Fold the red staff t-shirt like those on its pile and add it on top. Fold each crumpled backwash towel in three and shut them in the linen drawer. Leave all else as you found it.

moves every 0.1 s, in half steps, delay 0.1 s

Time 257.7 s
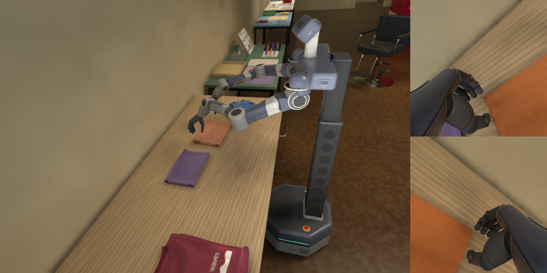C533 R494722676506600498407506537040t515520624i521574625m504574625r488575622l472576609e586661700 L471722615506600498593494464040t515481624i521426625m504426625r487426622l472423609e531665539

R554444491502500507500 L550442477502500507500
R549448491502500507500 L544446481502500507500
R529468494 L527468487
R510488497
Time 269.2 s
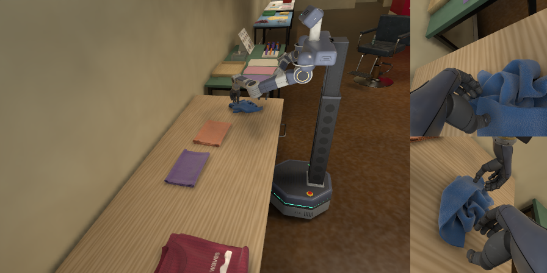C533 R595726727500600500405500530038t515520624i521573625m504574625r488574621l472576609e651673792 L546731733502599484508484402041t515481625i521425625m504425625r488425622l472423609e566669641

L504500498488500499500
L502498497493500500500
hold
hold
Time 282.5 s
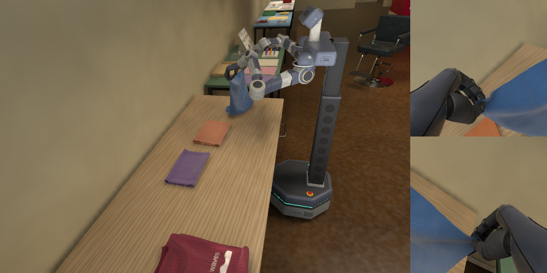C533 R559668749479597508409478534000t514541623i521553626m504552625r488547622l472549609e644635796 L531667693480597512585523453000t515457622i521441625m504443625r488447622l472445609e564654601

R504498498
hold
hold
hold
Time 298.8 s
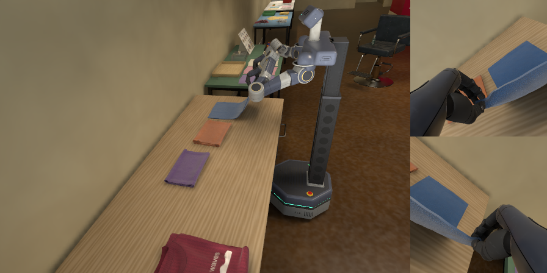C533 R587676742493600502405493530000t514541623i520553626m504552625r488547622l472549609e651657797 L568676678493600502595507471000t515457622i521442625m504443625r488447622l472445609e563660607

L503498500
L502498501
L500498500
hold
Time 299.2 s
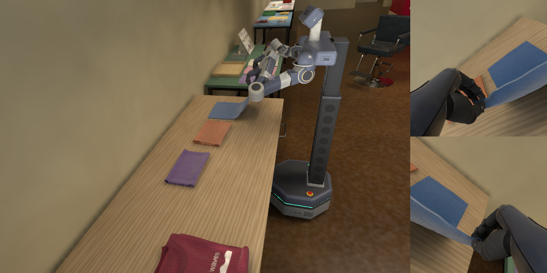C533 R587676742493600502405493530000t514541623i520553626m504552625r488547622l472549609e651657797 L568676679493600502595507471000t515457622i521442625m504443625r488447622l472445609e563660607

hold
hold
hold
hold
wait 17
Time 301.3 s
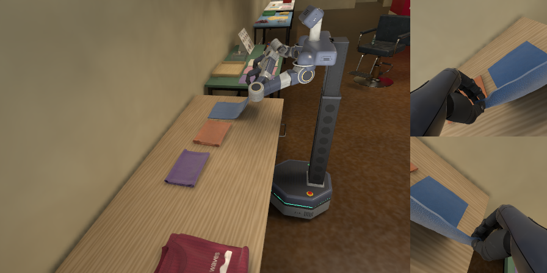C533 R587676742493600502405493530000t514541623i520553626m504552625r488547622l472549609e651657797 L567676679493600502595507471000t515457622i521442625m504443625r488447622l472445609e563660607

hold
hold
hold
hold
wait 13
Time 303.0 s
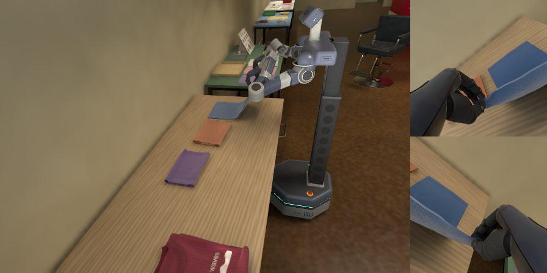C533 R587676742493600502405493530000t514541623i520553626m504552625r488547622l472549609e651657797 L567676679493600502595507471000t515457622i521442625m504443625r488447622l472445609e563660607

hold
R511522496500500497500 L510520497498500496500e501498488
R518544493498500493500 L516544495498500493500e505496476
R520550493496500492500 L520552493499500492500e507496473
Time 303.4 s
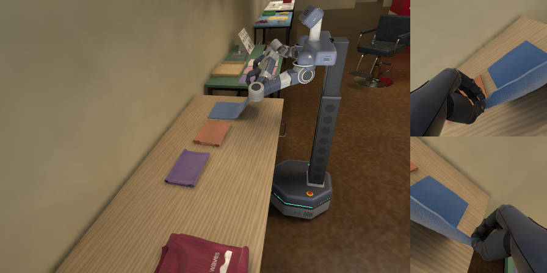C533 R588678742494600502405494530000t514541623i520553626m504552625r488547622l472549609e651658797 L568678679495600502595506471000t515457622i521442625m504443625r488447622l472445609e563659606

R519550494497500490500i500486495 L520552493499500492500e506492475
R518552493499500492500 L519552492498500493500e506490479
R518552493499500494500 L516550492498500493500e504490481
R518550493498500493500t502518493m500494498 L516550495499500492500e506504485
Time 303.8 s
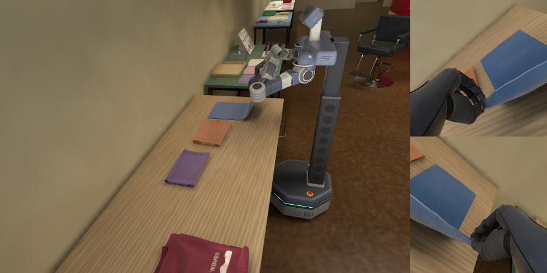C533 R592690740501600500404501530000t515540623i521552626m504552625r488547622l472549609e656664796 L572690677500600500596500471000t515457622i521442625m504443625r488447622l472445609e565658601

R516550495498500493500 L516550495499500492500e510520490
R514552495497500490500 L516552495497500490500e510526490
R511550496497500490500t502519492i498486494 L511550496496500489500e508524489
R490536503497500490500 L492536501497500490500
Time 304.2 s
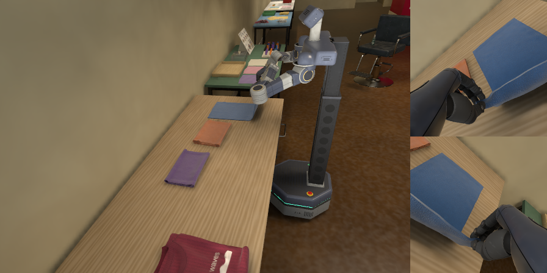C533 R595702739507600498405507529000t515540624i522552626m504552625r488547622l472549609e661670794 L576701676507600498595493471000t515457622i521442625m504443625r488447622l472445609e566661598

R471522509498500493500 L472524507499500492500
R464516511498500493500 L463518510498500493500
R463518510498500493500t502519493 L462518511498500493500
R462522511499500494500 L462522511499500494500
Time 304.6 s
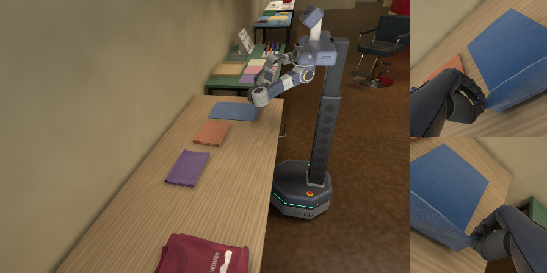C533 R591708741514599496405514529000t515540623i522552626m504552625r488547622l472549609e659672793 L571708677514599496595486471000t515457622i521442625m504443625r488447622l472445609e568663597

R459526512499500494500 L459526512499500494500
R459528512498500493500m501494497 L457526511498500493500
R459528512498500493500 L459528512498500493500
R458528513498500493500e469498495 L458528513499500494500
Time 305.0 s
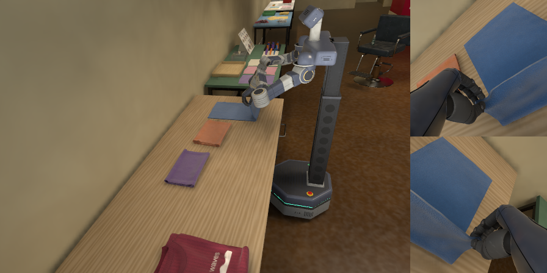C533 R581714743519598494406520529000t515541624i522553626m504552626r488547622l472549609e653673792 L562714680519598494594480471000t515457622i521442625m504443625r488447622l472445609e568665597

R458528513499500494500e469496495 L459528512499500494500
R463528510498500496500 L463528510499500494500
R467528508498500496500 L467530511499500494500
R470528510499502494500 L468530509499500494500
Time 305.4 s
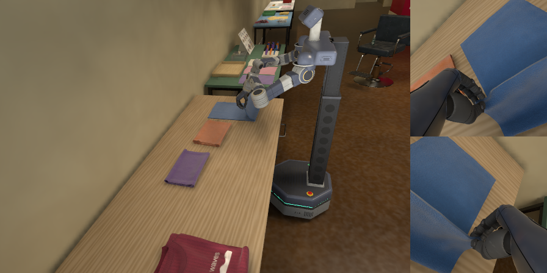C533 R572721746524597493407525528000t516541624i522553626m504552626r488547622l472549609e647673790 L553720683524597493592475471000t515457622i521442625m504443625r488447622l472445609e568667600

R470530510499500494500 L468528509498500496500
R468530509498500496500 L468528509498500496500
R468530509498500496500 L471530509499500494500
R474532508500500497500 L475532507
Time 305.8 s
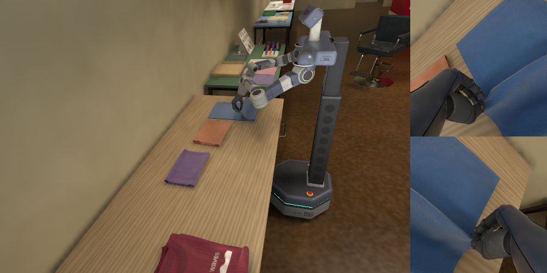C533 R565727748529595491409530528000t516541624i522553626m504552626r488547622l472549609e642674788 L545727685528595491591470472000t515457622i521442625m504443625r488447622l472445609e567669604

R479532504e482504491 L478534506
R482534504500500500500 L481534506500500500500
R484532505498500499500 L482532504498498499500
R490520503 L490520503
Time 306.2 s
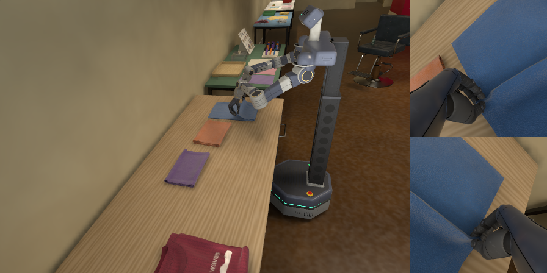C533 R560735750531595491409532528000t516541624i522553626m504552626r488547622l472549609e638676786 L540735687531595491590468472000t515457622i521442625m504443625r488447622l472445609e568672607

L498506499500500500500
R501498498502500501500 L501498498
hold
hold
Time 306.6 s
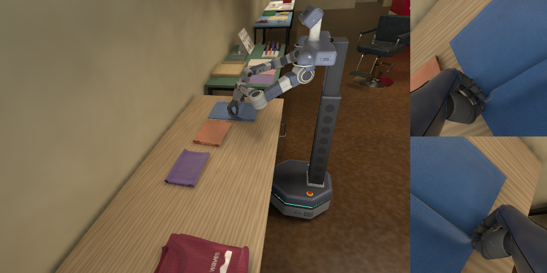C533 R558738751531595491410532528000t516541624i522553626m504552626r488547622l472549609e637677785 L539738687531594490590467472000t515457622i521442625m504443625r488447622l472445609e568673608

hold
hold
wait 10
R500504500501500506500 L500504500502500507500
R496510502504500511500 L497510500504500511500
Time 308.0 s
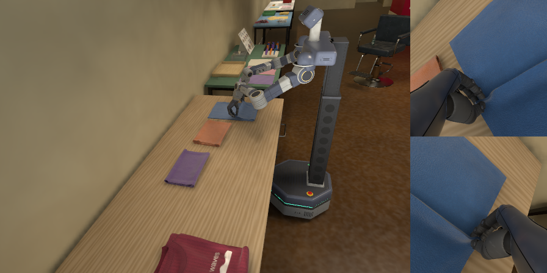C533 R558738751530595491409532528000t516541624i522553626m504552626r488547622l472549609e637677785 L538737688531595491591468472000t515457622i521442625m504443625r488447622l472445609e568673608

R494512501505500514500 L496512499503500512500e504504495
R494510501503500512500 L496512499503500512500e502502497
R500506500502502507500
L502502501
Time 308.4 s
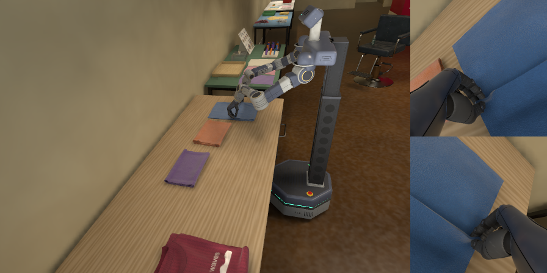C533 R556741751522597493407523529000t516541624i522553626m504552626r488547622l472549609e639679785 L537740688522597493593477471000t515457622i521442625m504443625r488447622l472445609e569674607

L500498500502500501500
hold
hold
hold
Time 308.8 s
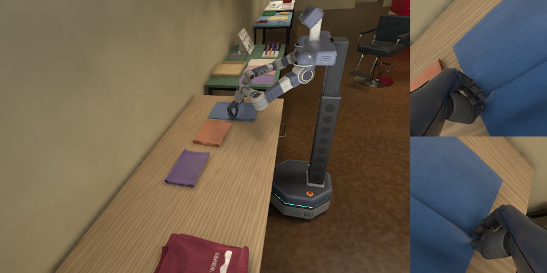C533 R556741751522597494407523529000t516541624i522553626m504552626r488547622l472549609e640679785 L537740688522597494593478471000t515457622i521442625m504443625r488447622l472445609e569675607

hold
R500498500
R499498502
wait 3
R498498499t501515494i498488496m500497498r499502500l499502501 L500498500t502490496i500508497m500502499r500498500l500498501
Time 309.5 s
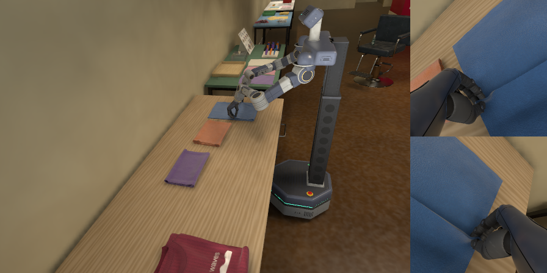C533 R556741751522597494407523529000t516541624i522553626m504552626r488547622l472549609e639679785 L537740688522597494593478471000t515457622i521442625m504443625r488447622l472445609e569675607

R496498499t500500498i499502499m500508499r499508500l497511502 L497498500t501504500i500498499m500494500r499490501l499490502
R494498501t500483500i499517500m500520500r499528502l498522501 L494498501t500520502i500486500m500485501r500482500l499483501
R493498502t500477501i499521500m500517500r500529501l501527499 L493498502t500525502i500483500m500485500r500480500l499481500
R494498501t500476501i499521499m500516500r501520500l503519498 L493498502t499522502i500484501m500486501
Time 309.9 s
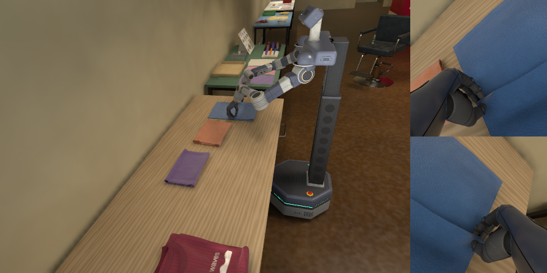C533 R555740752522597494407523529014t515534623i522561626m504564625r486563623l470564611e639679784 L535740688522597494593478471017t516466623i521435625m504434625r487434622l471432610e569674607

R496498502t500488501i499511499m500509500r501507498l502509499 L494498501i500493500m500493500r500492500l501492499
R496496502t500496500l501503500 L496498499t500504500
R494496501l500501500 L497498500
R494498501t500501500 L496498502
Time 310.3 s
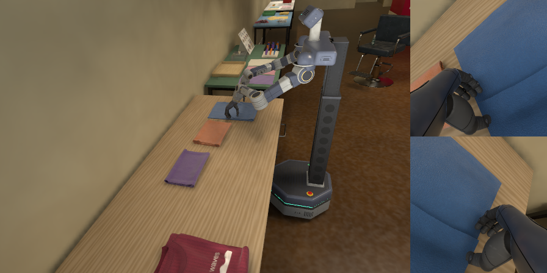C533 R553740752522597494407523529045t515517625i521577625m504576625r487576622l472579610e637679784 L534740689522597494593478471044t515483624i521424625m504424626r487423622l472422609e568674608

R494498501 L494496501
R494498501 L494496501
R496498499 L494498501
R497498500
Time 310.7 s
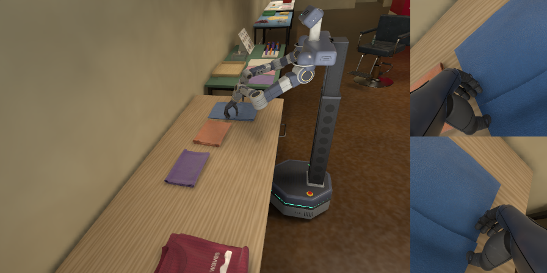C533 R552740753522597494407523529044t515517625i521577625m504576625r487576622l472579609e636678784 L532740690522597494593477471044t515482624i521424625m504424625r487423622l472421609e568674609

R500498500
hold
hold
R507484498502498507500 L507484498501500506500
R511468496503498512500e518492513 L510468497503500512500
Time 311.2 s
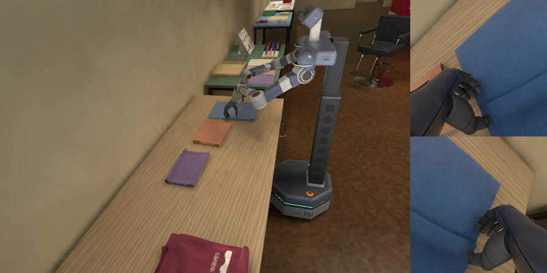C533 R551740753522597494407523529044t515518625i521577625m504576625r487576622l472579609e636678783 L532740690522597494593478471044t515482624i521424625m504424625r487423622l472421609e568674609

R514462495503500512500 L511462496505500514500
R516464495503500512500 L515464494503500512500e500488480
R532476487503500512500 L534478491503500512500e504496478
R552490481503500512500 L555490486503500512500e512508474
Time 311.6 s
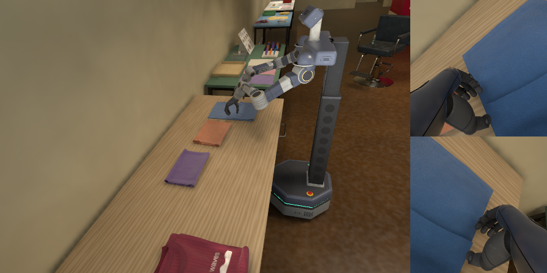C533 R553733752512599496405513529044t515518625i521577625m504576625r487576622l472579609e641677786 L534732689512599497595487471044t515482624i521424625m504424625r487423622l472421609e568672605

R562494477504500511500 L565494486504500511500e516516475
R565496476504500511500 L566494485504500511500e516516479
R562496477504500511500 L566496485503500510500e515516484
R562496477504500511500 L566498485502500511500e515516486
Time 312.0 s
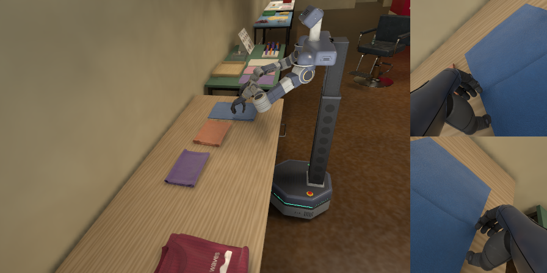C533 R565731748503600500404503529044t515518625i521577625m504576625r487577622l472579609e653681788 L546731686503600500596497470044t515482624i521424625m504424625r487423622l472421609e571675599

R565506476503500512500 L568506483503500512500e518520486
R568514479503500512500 L568514479503500512500e521524486
R571516478503500512500 L571518478503500512500e521526488
R566516479503500510500 L567516480503500512500e518522493
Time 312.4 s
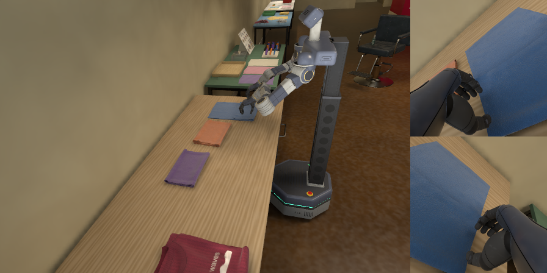C533 R579732743493600503405493529044t515518625i521577625m504576625r487577622l472579609e668685786 L561732682494600502595507471044t515482624i521424625m504424625r487423622l472421609e575679595

R541510485501500506500 L540510487
hold
L500502500
hold
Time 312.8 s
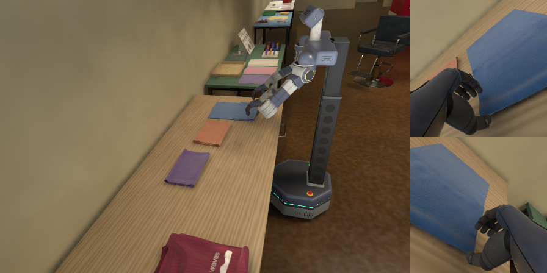C533 R588734740488599504405487529044t515518625i521577625m504576625r487577622l472579609e678686784 L569734680488599504595513471044t515483624i521424625m504424625r487423622l472421609e578682595

hold
hold
hold
R503500500
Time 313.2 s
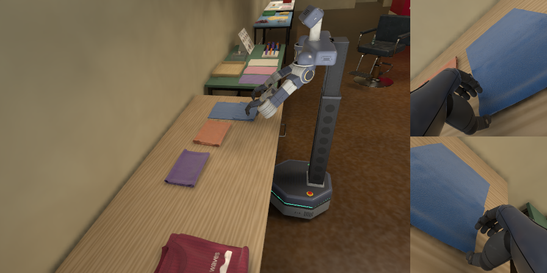C533 R588734740488599503405488529044t515518625i521577625m504576625r487577622l472579609e677686784 L569734680488599504595512471044t515483624i521424625m504424625r487423622l472421609e578682595

R503500500
hold
hold
R498514499 L498514499
R497528498 L496528499
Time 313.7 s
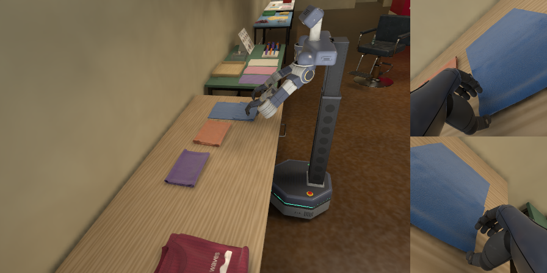C533 R588735740488599504405488529044t515518625i521577625m504576625r487577622l472579609e678686784 L569735680488599504595512471044t515482624i521424625m504424625r487423622l472421609e578682595

R496534499 L496534499
R497532500 L496532499
R497522500 L496524499
R498514499 L498514499
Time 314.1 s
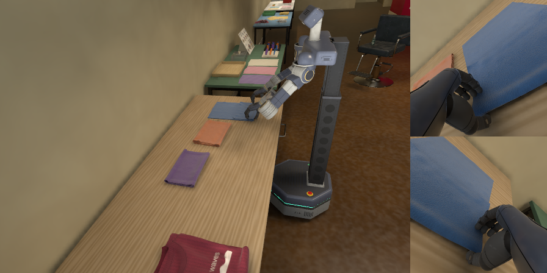C533 R587742740489599504405488529044t515518625i521577625m504576625r487577622l472579609e678688783 L568742680489599504595512471044t515482624i521424625m504424625r487423622l472421609e579684595

R500510500 L500510500
R500510500 L500510500
Ri500499500
R500510500
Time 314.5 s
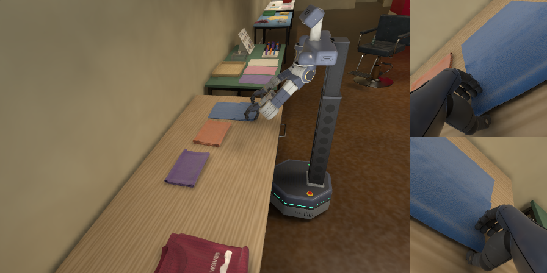C533 R586743740488599503405488529044t515518624i521577625m504577625r487577622l472579609e677689782 L568743680488599504595512471043t515482624i521424625m504424625r487423622l472421609e580685595

Ri501499500
Rm500499500 Lm499500500
Rt501504500i500495500m500495500r500496500l500496500 L498508499t500496500i500504500m500504500r500505500l500504500
R499510502t501512500i500488500m500488500r500488500l500488500 L497508500t500488500i500512500m500512500r500512500l500512500
R495510504i500488500m500488500r500488500l500488500 L494508501m500512500r500512500
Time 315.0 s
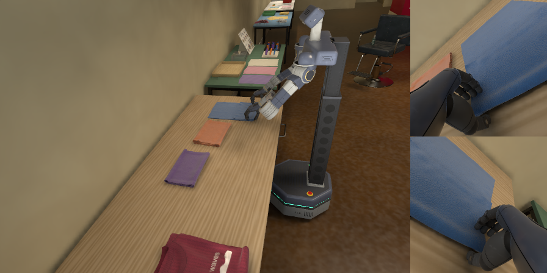C533 R586743740489599503405488529043t514518624i521575626m504575625r487576622l472578609e677689782 L568743680489599504595512471043t514482624i521424625m504424625r487424622l472422609e580685595

R492510504t501512500m500489500r500489500l500489500 L492508501t501488500i500512500m500512500l500511500
R492508504t501505500i500493500 L492508501i500505500m500506500r500505500
R495508504t500504500 L493506500i500504500m500504500
R496508502t500505500i500498500 L496506499t500497500
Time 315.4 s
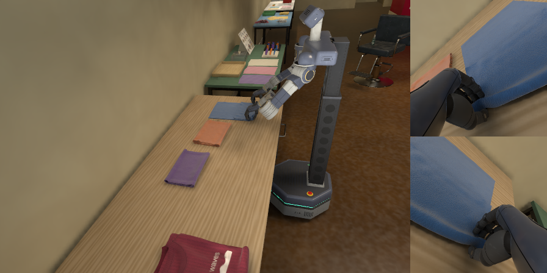C533 R585743741488599503405488529020t515528625i521563626m504563625r487562622l472564609e676689782 L566743681488599504595512471019t515471624i521437625m504437625r487436622l472436609e580685595

R496508502t500506499i500497499m500499500r500494500l501494500 L496506499i500501500r500505500l501503500e494496501
R495508504t501514496i500493498m500496499r500493500l500493500 L496506499t501490497i500505498m500502499r500506500l501505500e494494501
R495508504t501516495i499491498m500495499r500493500 L493506500t502483494i499509497m500504498r500506500l500506500
R495506504t501510497i499494499m500497500l500497500 L493506500m500504499
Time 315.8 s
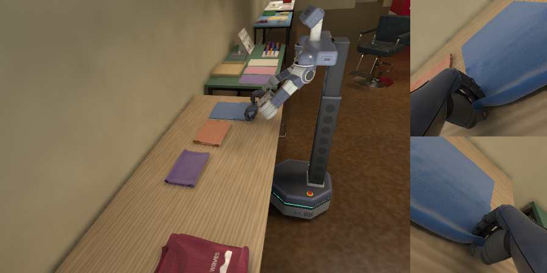C533 R584744741488599503405488529011t515532624i521559625m504559624r487557622l472559609e675689782 L565744681488599504595513471013t515468624i521440625m504440624r487441622l473439609e579684595

R499506502t501505498i500497499m500499500
Rt500504499i500499500m500500501r500499500l501498500 Lt501487496i500506499
Rt500503499r500499500 Lt501488496
Rt500502500i500500501 Lt501489497i500505499m500502500r500501499
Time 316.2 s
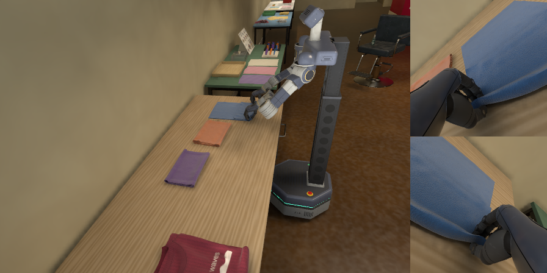C533 R583744741488599503405487529008t515534624i521556624m504556624r487553622l473556609e675689782 L564744681488599504595513471007t515465623i521444624m504442624r487444622l472443609e579684595

Rt500502500m500501501l500499500 Lt501492498i500503499r500502500l500501500
Rt501507498i500498499m500499500r500499500 Lt501486496i500506498m500503500
Rt501515496i500494498m500497500 Lt502484495i500507498m500504500r500502500l500502500
R500508503t502519494i500492497m500496499r500499500l500499500
Li499508497m500504499
Ri499492497m500496499r500499500 Lt501484494m500504499r500502500
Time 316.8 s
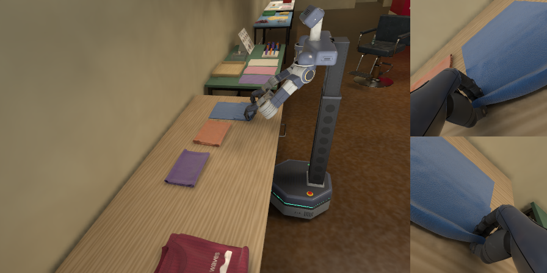C533 R582744741488599503405487529005t516535624i521555625m504555624r487552622l473554609e675689782 L564743681488599504595513471007t515465624i521444625m504443624r487446622l472445609e579684595

Rt501517494l500499500 L498506499l501501500
Rr500499500 Lt502483494
hold
hold
R495486504i500491497 L494486501500500497500
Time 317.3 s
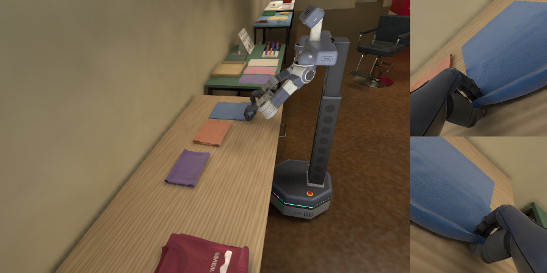C533 R582744741488599503405487529005t515535624i520555625m504555624r487551622l473553609e675689782 L564744681488599504595513471006t515465624i520444624m504443624r487447622l473446609e579684595

R488466506501502496500 L489464502498500496500m500504499
R486454505499502494500t502517494m501495499r500499500l500499500e471486516 L485452504498500496500i500508497
R488450503498500496500 L488450503
R484454505498500496500t501518494 L485454504500500497500m501505498e483474502
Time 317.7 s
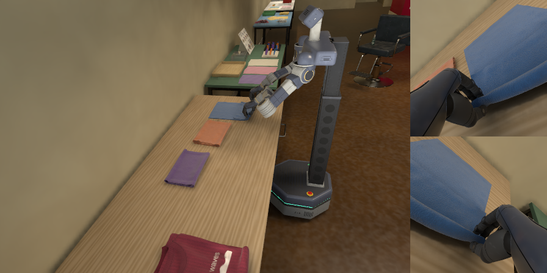C533 R580736742491600503405490530004t516536624i521555625m504555625r487550622l472552609e671688784 L561736682491600503595510471006t515464623i521444624m504443625r487447622l473446609e577681595

R479458504499500494500i499490497m500495498r500499500 L481460506499500494500i500509497
R476462505 L475462507499500494500
R475464507500500497500t501519493i499489496m500494498r500499500l500499500 L474464508498500496500
R474466508498500496500r500499500 L474466508498500496500r500501499l500501500
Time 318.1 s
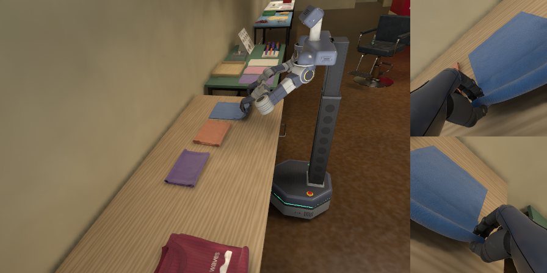C533 R575727744494600502405494530004t516536624i521554626m504555625r487549622l472552609e664685786 L556727684494600502595506471006t516464624i521444625m504443625r487447622l473446609e574676596

R473468510498500496500 L471466509t501483494
R471468509500500497500r500499500l500499500 L470468507500500497500e485476506
R470468507500500497500 L470470507499500494500e484474508
R466472509498500496500 L468472509m500505498e486478509
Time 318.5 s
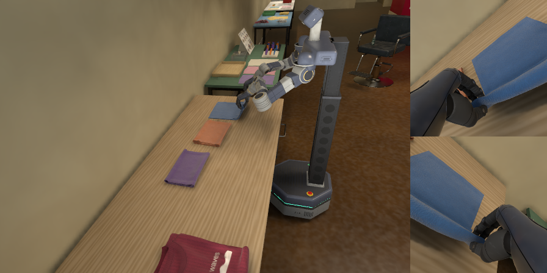C533 R569720746497600501405497530004t516535624i521554625m504554625r487548622l472551609e657681788 L550720686497600501596503471006t516464624i521444625m504443625r487448621l473447609e571672598

R464474511498500496500 L466472509500500497500
R464474511500500497500e461472506 L463474510498500496500r500501500
R464474511500500497500 L463474510498500496500
R462478511500500497500 L462478511500500497500i499509497
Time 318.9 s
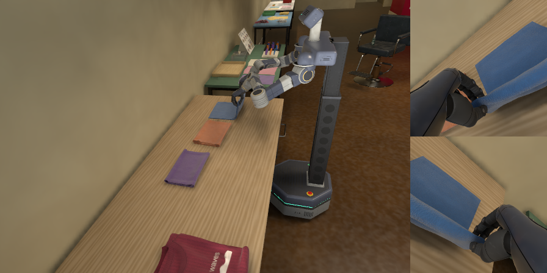C533 R560715748500600500405500530004t516535624i521554625m504554625r487548622l472550609e648677789 L542715688501600500596499470005t516464624i521444625m504444625r487448622l473447609e568667600

R459482512498500496500 L459482512500500497500
R456484512498500496500 L458484513501500496500
R456486512500500497500 L456486512501500496500i499509497e490482517
R457494511500500497500 L456496512498500496500
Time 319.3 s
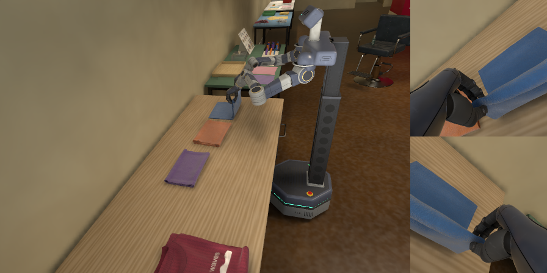C533 R551711751504600499405504530004t516535624i521554625m504554625r487548622l472550609e640672789 L532711691504600500595496471005t516465624i521445625m504444625r487448622l473447609e565664604

R458504513500500497500 L456504512498500496500t501482494
R458508513498500496500e467488488 L459508512500500497500i499509497l500501500
R458510513498500496500e465486487 L457510511500500497500m500505499r500501500
R460512510500500497500 L460514510500500497500
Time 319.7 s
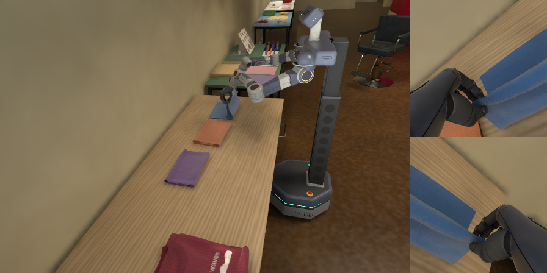C533 R541712754507600498405507529004t516535624i521554625m504554625r487548622l472550609e632669786 L522712694507600498595493470005t515465624i521445625m504444625r487449622l473447609e564662609

R463518510500500497500 L463516510500500497500t502481493i500510496r500502500
R464518511500500497500 L464518511500500497500m500505498l500501500
R466518512500500497500 L466520509498500496500
R468522509500500497500 L468522509
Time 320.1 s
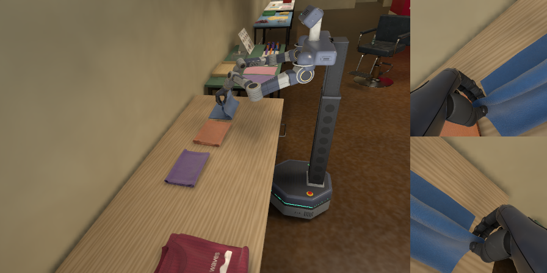C533 R532716757510599497405510529004t516535624i521554625m504554625r487548622l472550609e626668783 L514716697510599497595489470005t516465624i521446625m504445625r487450622l473448609e563663615

R470524507500500497500i499490496 L470524507500500497500
R471524509498500496500 L471524509500500497500m501505498
R471524509 L471524509500500497500
R474528508500500497500 L474526508500500497500e500502537
